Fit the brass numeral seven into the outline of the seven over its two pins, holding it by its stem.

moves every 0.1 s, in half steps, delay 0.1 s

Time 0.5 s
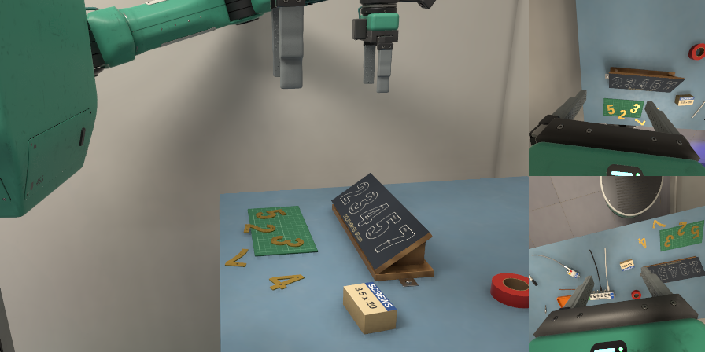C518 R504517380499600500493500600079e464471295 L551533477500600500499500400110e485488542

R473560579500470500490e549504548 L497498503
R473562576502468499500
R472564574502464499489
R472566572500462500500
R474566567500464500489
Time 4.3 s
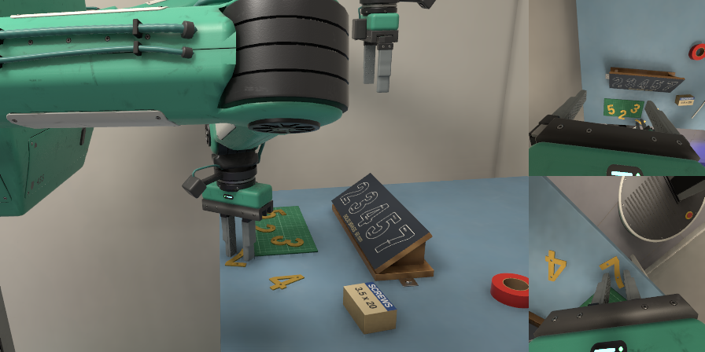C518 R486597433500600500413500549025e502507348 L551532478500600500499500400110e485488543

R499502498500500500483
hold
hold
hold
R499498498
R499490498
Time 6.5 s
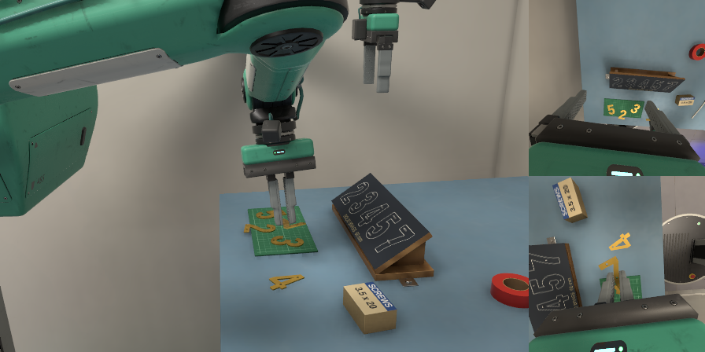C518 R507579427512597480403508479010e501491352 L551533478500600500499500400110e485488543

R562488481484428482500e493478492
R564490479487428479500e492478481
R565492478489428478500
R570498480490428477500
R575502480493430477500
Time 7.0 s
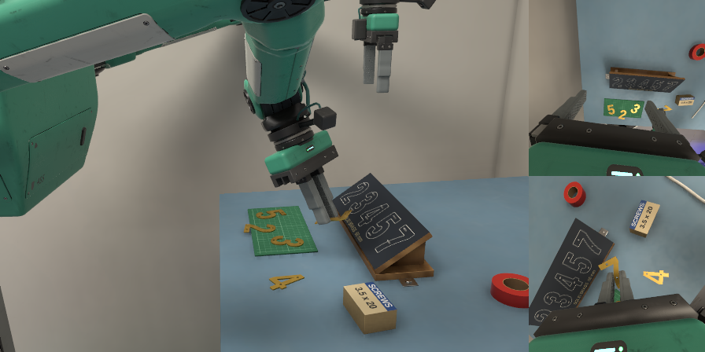C518 R524576422541590484438514423010e499484348 L551533478500600500499500400110e485488543

R574508481497440479500
R568514484500454484500e492512457
R552520490501474492500
R533520495
R514512498
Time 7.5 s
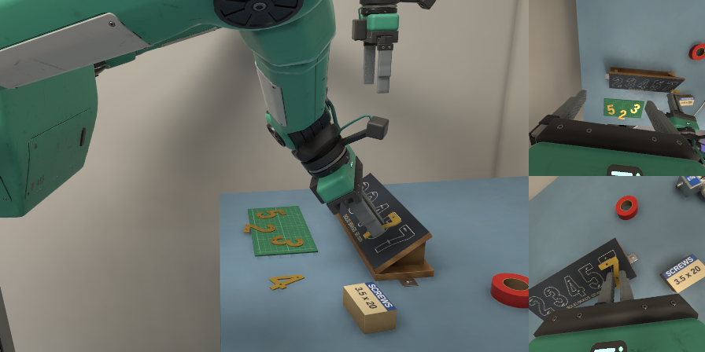C518 R542579419557582504482518403010e497486338 L551533477500600500499500400110e485488543

R503504500
hold
R497498500502500499500
hold
hold
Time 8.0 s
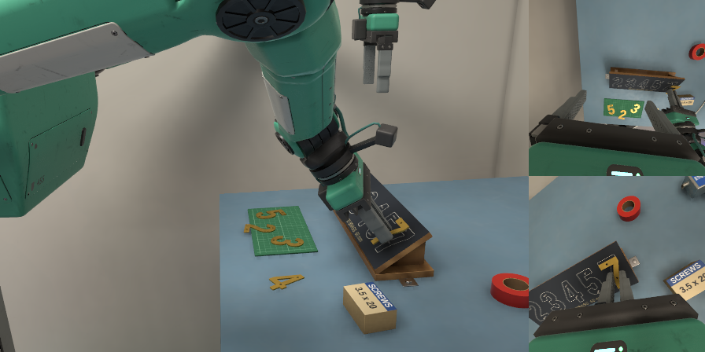C518 R544581419557582505482518403010e497488338 L551533478500600500499500400110e485488543

R500502503
R502508506
R502508509
R501504504502498499500
R498500501
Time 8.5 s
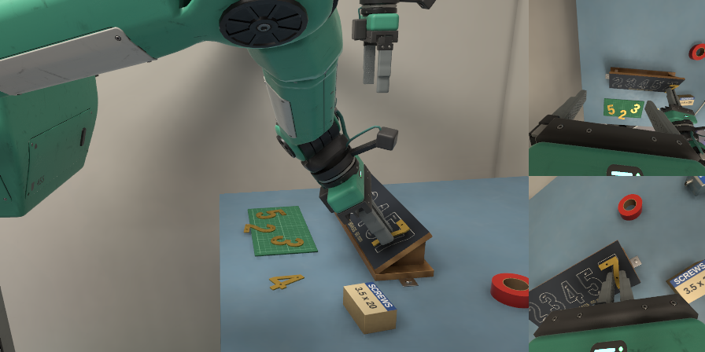C518 R545583420557582505482518403010e498489339 L551533478500600500499500400110e485488543

R499500498
hold
hold
R499500498
R500502500498500501500
R502502499
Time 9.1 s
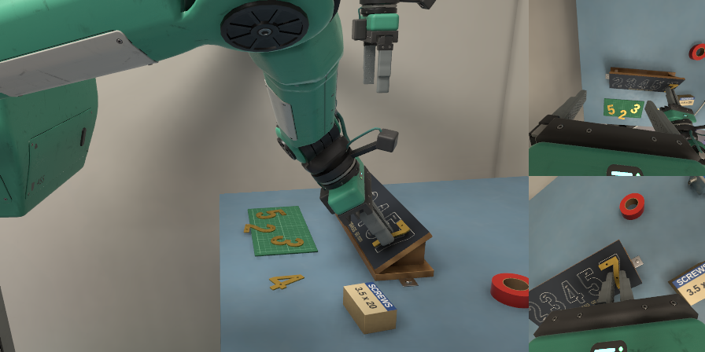C518 R545583420557582506483519403010e498489339 L551533478500600500499500400110e485488543

R502502499
hold
hold
hold
R500500500
R502504499
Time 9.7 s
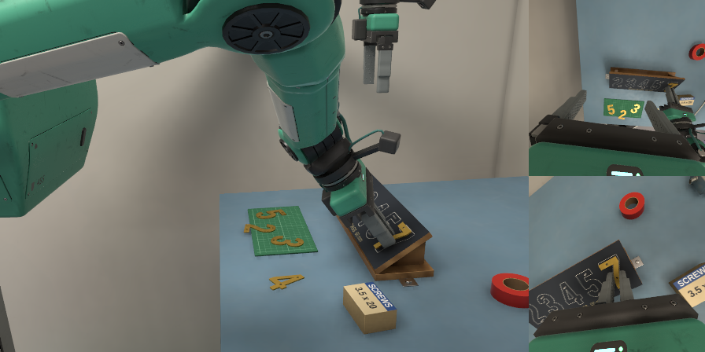C518 R546584420557582506483518403010e498490339 L551533478500600500499500400110e485488543

R503506500
R502504499502500499500
hold
R499500498
hold
hold
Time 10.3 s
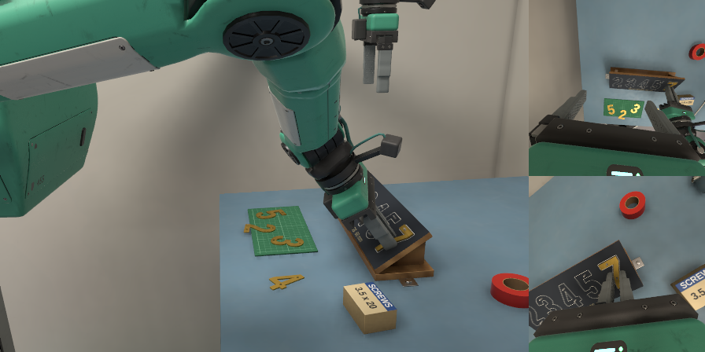C518 R546585420557582506483519403010e498491339 L551533478500600500499500400110e485488543

R499500498501500502514
hold
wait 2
R496494498
R490486498
R479468497500500500516
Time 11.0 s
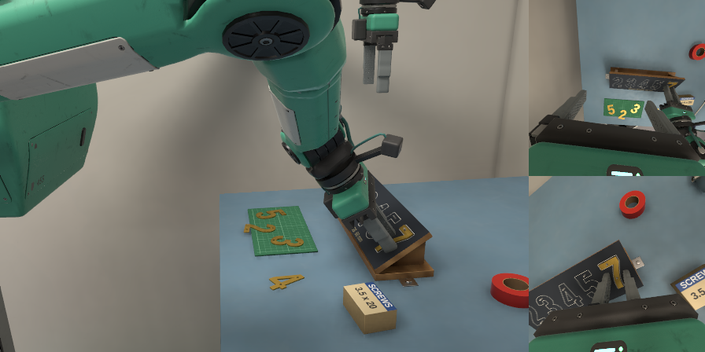C518 R546585420557582506483519403024e498491339 L551533478500600500499500400110e485488543

R468448496
R461428497499500498523e484450490
R459416495e478440487
R465418496500500500500e477446485
R473436497
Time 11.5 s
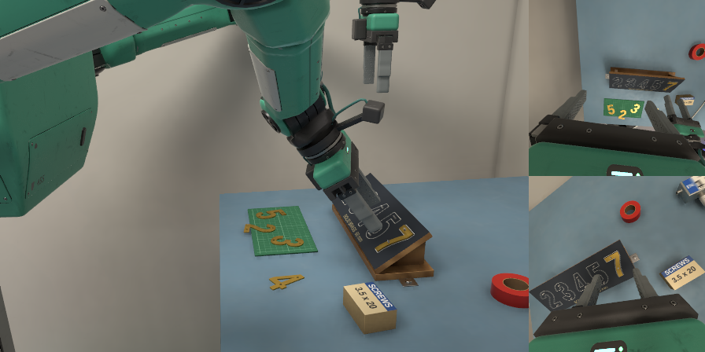C518 R539571419557582506483519403060e494480336 L551533478500600500499500400110e485488543

R485458497
R493480498
hold
hold
hold
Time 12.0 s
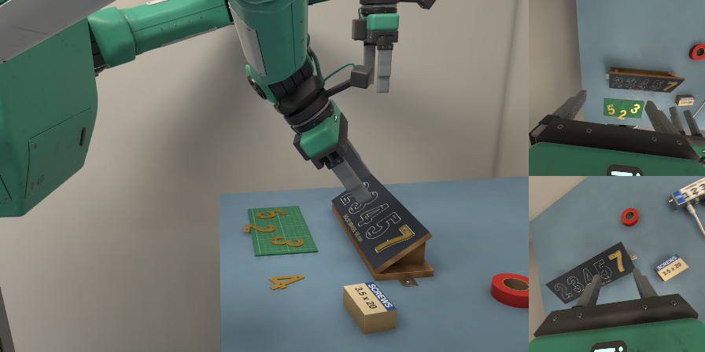C518 R535562419557582506483519403060e491474333 L551533478500600500499500400110e485488543

hold
R497498500
hold
hold
hold
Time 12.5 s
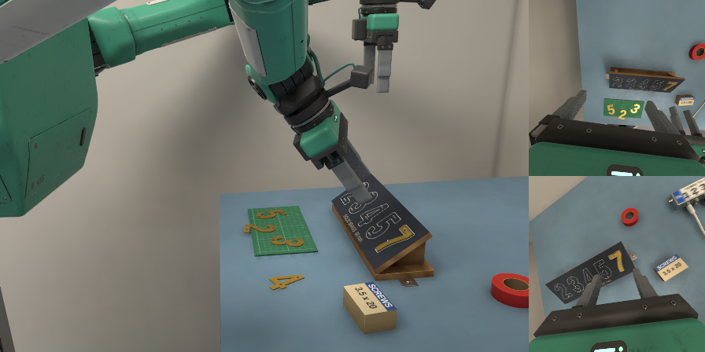C518 R535562419557582506483519403060e491474333 L551533478500600500499500400110e485488543

hold
hold
hold
hold
hold
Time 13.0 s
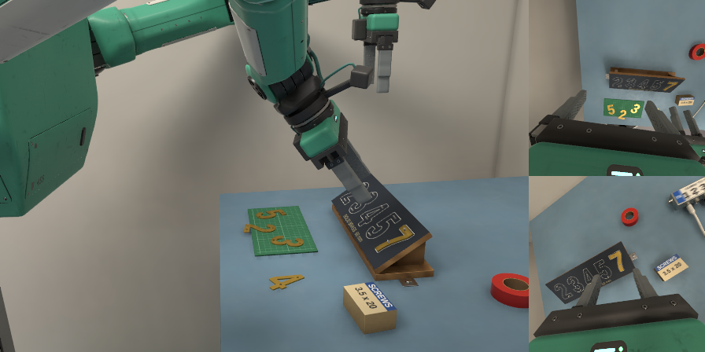C518 R535562419557582506483519403060e491474333 L551533478500600500499500400110e485488543

done
